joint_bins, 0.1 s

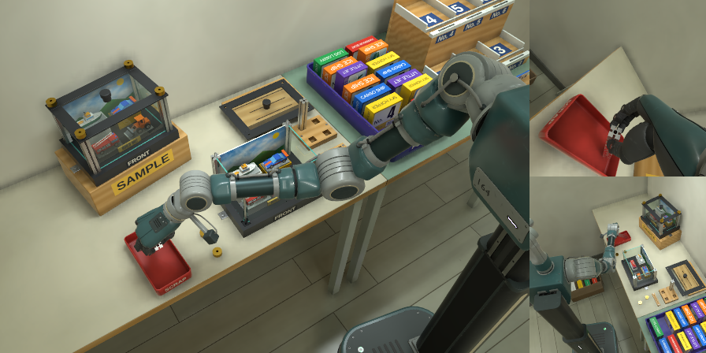R joints 30 15 6 60 13 -51 -36, 675 -348 100, 10 -32 -94, 96 27 1, 16, tips 15 30 124, 23 61 125, 6 61 125, -11 43 56, -22 42 51. Torso joints 849. Base. Camera 639 327 1130, -22 -59 -78, -94 34 0

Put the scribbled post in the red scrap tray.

126 126 129 125 132 131 127 1 128 128 128 128 128 128 128 128 128 128 128 128 128 128 128 128 128 128 128
